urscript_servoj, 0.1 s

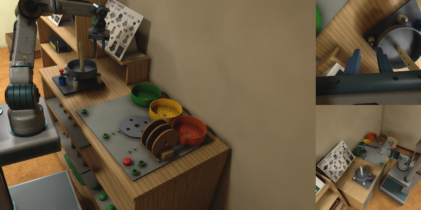R joints -76 41 -67 85 39 80 124, 502 311 267, 0 1 -100, -89 46 1, 32. Torso joints 448. Camera 21 -1099 942, 45 69 -57, 87 -48 11
servoj([-1.3211, 0.7184, -1.1719, 1.4757, 0.6740, 1.3882, 2.1666])
rq_move(182)
set_torso([0.448])

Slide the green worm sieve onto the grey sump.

servoj([-1.2208, 0.7175, -1.1090, 1.5366, 0.6613, 1.2996, 1.9301])
rq_move(194)
